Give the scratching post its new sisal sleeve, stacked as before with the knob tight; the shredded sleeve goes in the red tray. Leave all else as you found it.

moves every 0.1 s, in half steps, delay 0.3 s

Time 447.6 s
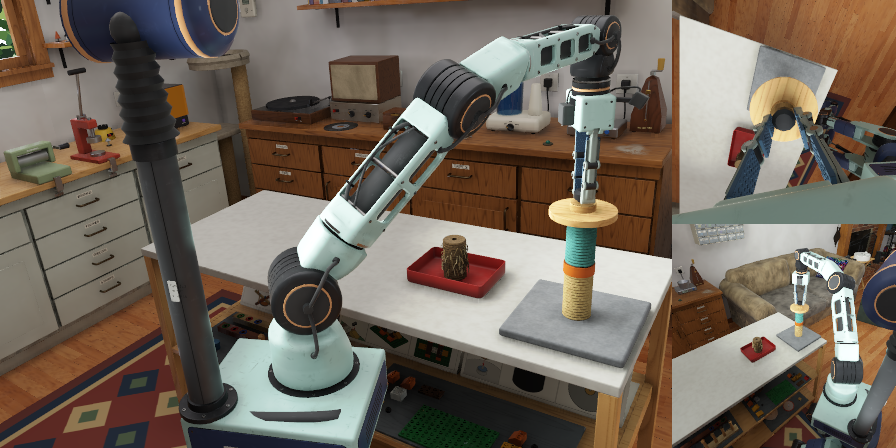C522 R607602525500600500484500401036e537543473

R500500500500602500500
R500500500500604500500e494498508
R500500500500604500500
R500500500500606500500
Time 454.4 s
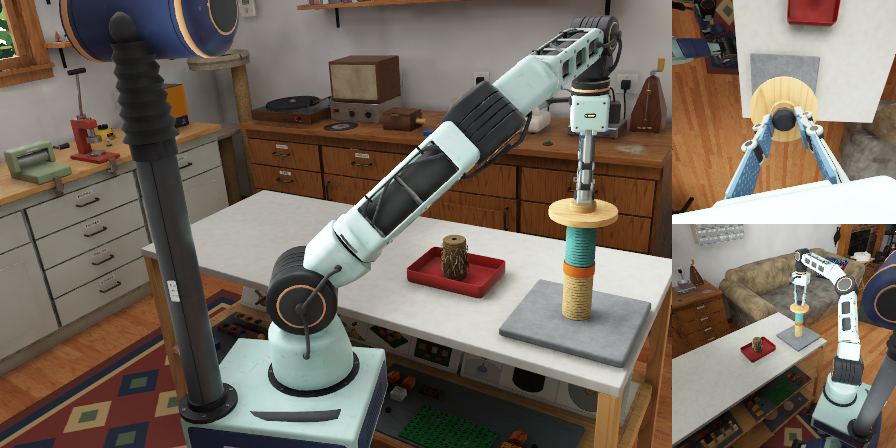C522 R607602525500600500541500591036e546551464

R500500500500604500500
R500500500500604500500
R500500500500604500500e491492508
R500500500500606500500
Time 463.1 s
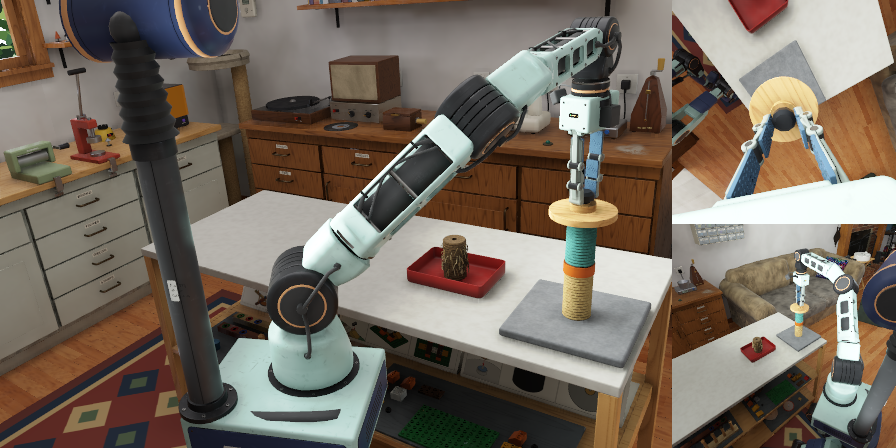C522 R607602525500600500586500552036e544549466

R500500500500610500500
R500500500499608499500
R500500500499608499500
R500500500500608500500e491494508
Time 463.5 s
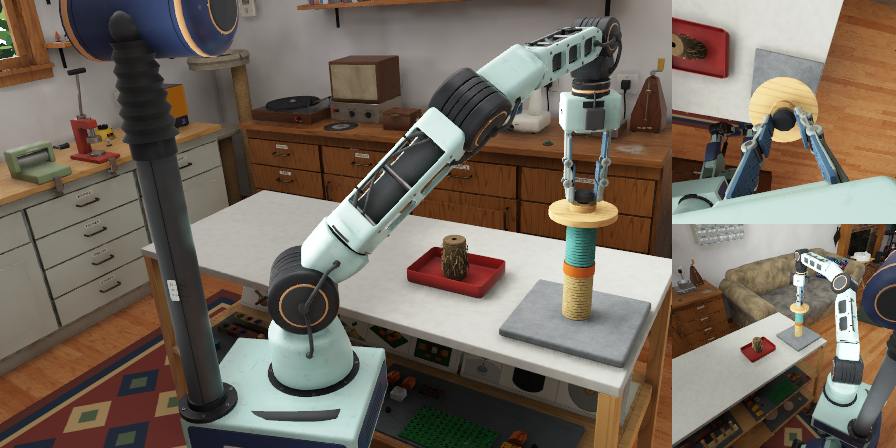C522 R607603525500600500593500463036e541546469

R500500500500606500500
R500500500499606499500
R500500500499610499500
R500500500500608500500e493494510
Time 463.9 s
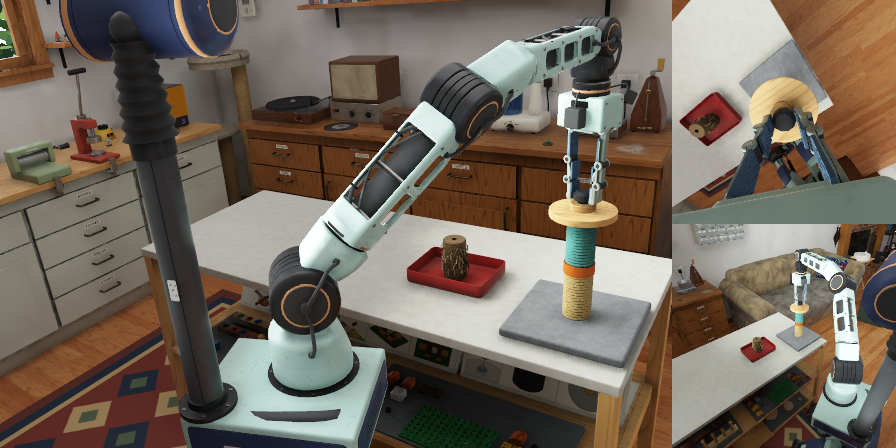C522 R607603525500600500545500411036e539545471

R500500500500608500500
R500500500500606500500
R500500500500608500500
R500500500500610500500e493496510
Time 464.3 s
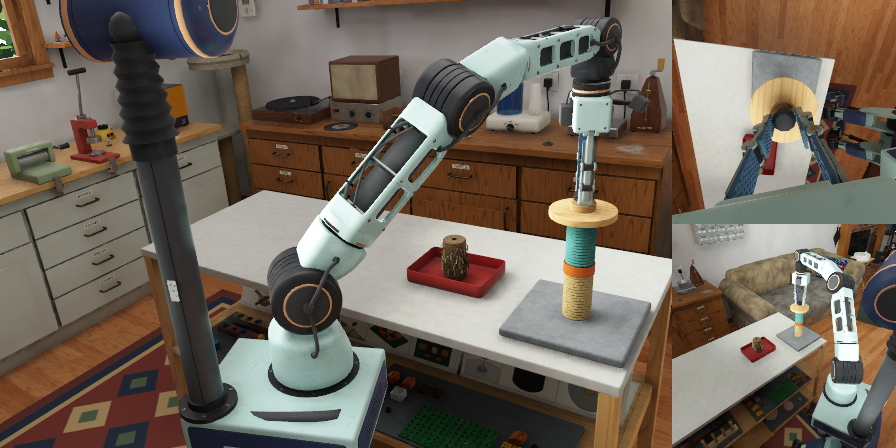C522 R607603525500600500465500406036e537543473

R500500500499608499500
R500500500500608500500
R500500500500604500500
R500500500500592500500
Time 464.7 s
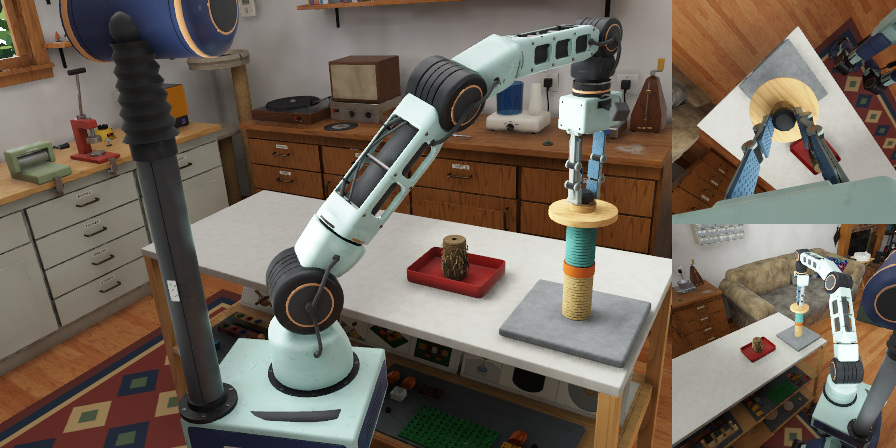C522 R607603525500600501408500462036e535542476

R500500500499576501500e497500506
R500500500499564501500
R500500500500556500500
R500500500500546500500
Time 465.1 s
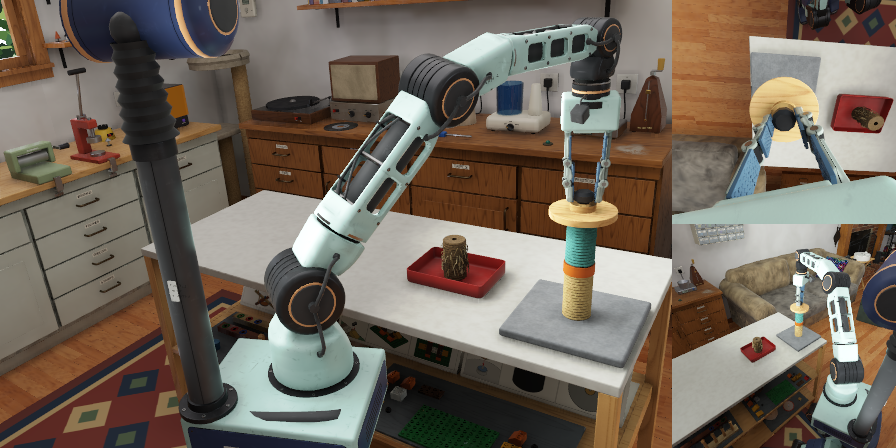C522 R607603525500600501407500537036e533540479

R500500500500536500500
R500500500500520500500
R500500500500508500500
hold
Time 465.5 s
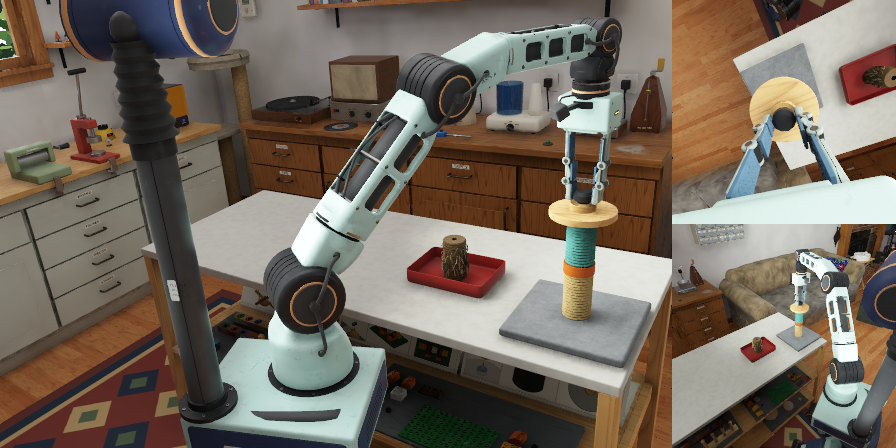C522 R607603525500600501430500572036e532540480

hold
R500500500500502500511
hold
hold
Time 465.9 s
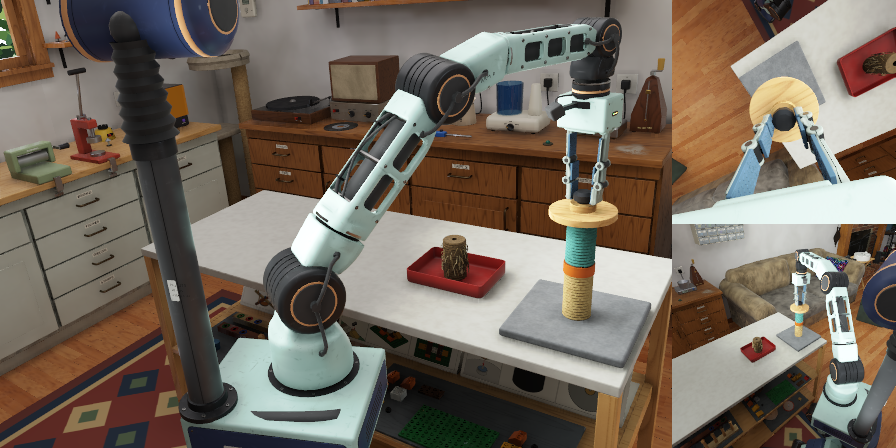C522 R607603525500600501437500578036e532540480

hold
R500494500500500500523
R500482500
R496468498500494500500
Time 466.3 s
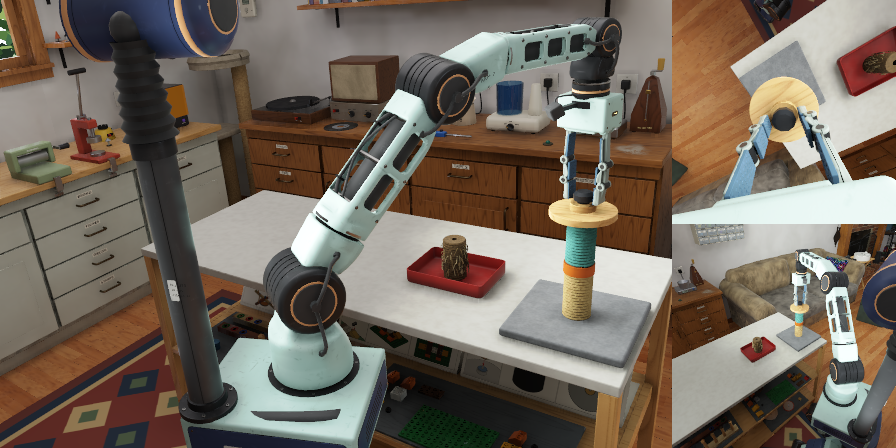C522 R607603525500600501437500578048e532540480

R487456495500484500500
R475454488500476500500
R463464480500470500500
R453476475499468501500
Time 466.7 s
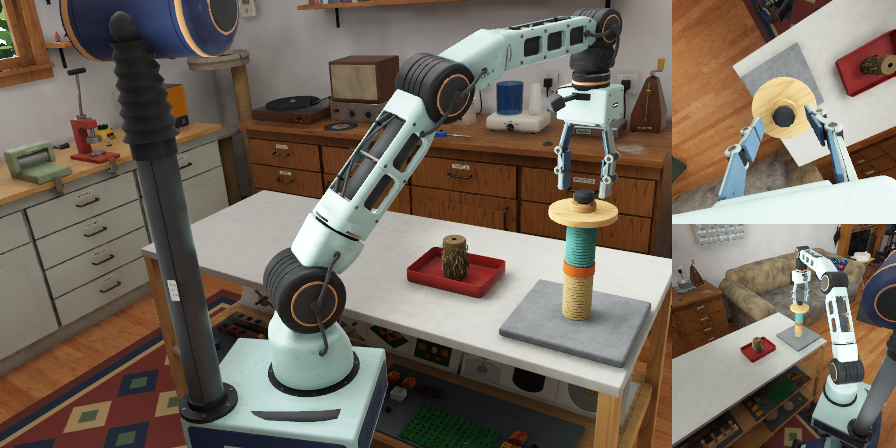C522 R606596525500600501433500574070e531539480

R449482474499468501500
R454488477500472500500
R467492482500480500500
R481496491500488503500
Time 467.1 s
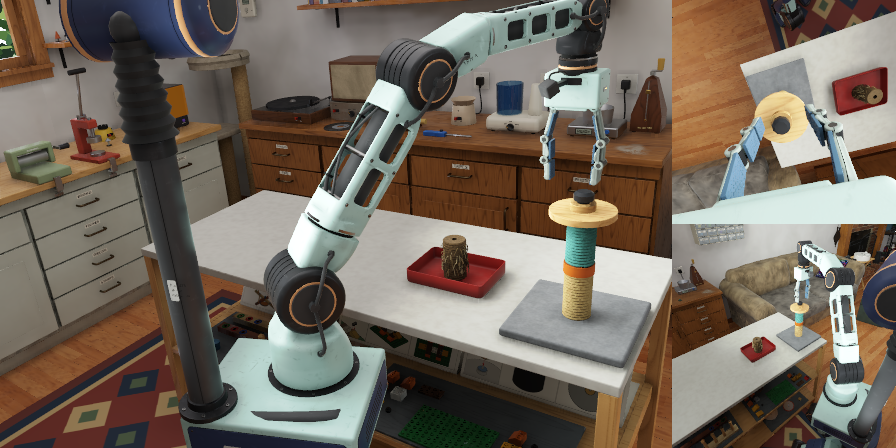C522 R598591520500600500419500559070e525534476

hold
hold
R500500500500500500500
hold
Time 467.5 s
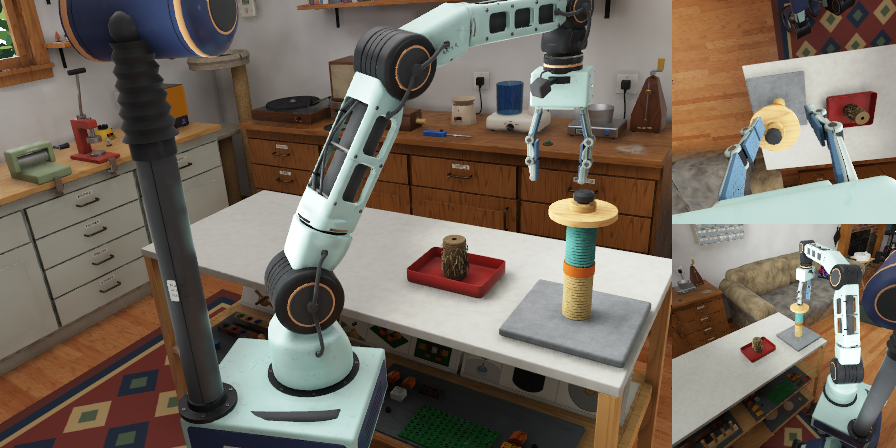C522 R592589517500600501412500548070e517528472

hold
hold
hold
hold
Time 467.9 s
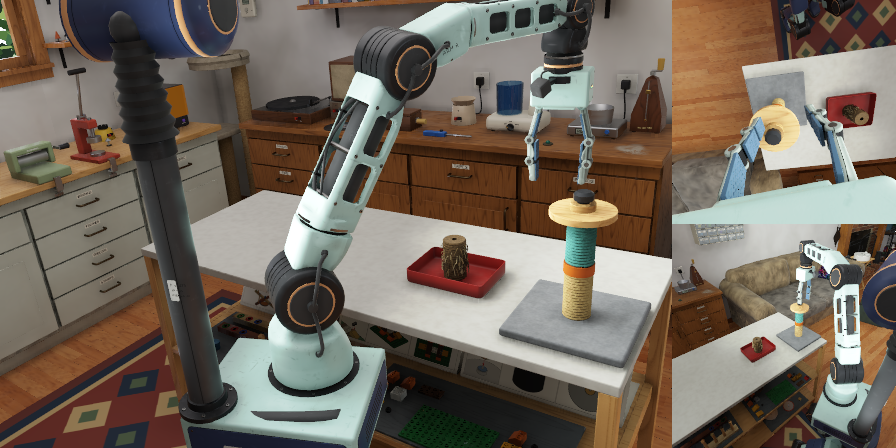C522 R592589517500600501412500548070e517528472

hold
hold
hold
hold
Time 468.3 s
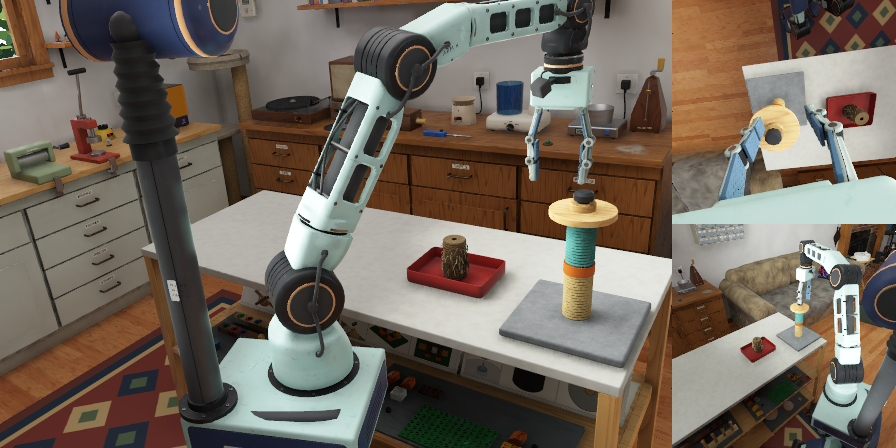C522 R592589517500600501412500548070e517528472

done
